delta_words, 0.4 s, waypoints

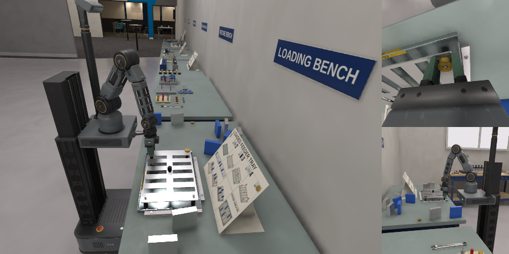R -204 716 1020, 0 100 0, -1 0 100, 27. Base. Camera 779, 2 47 88, 100 -4 0

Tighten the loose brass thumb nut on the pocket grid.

R left 1 up 1 cw 56 close 27 B500500500
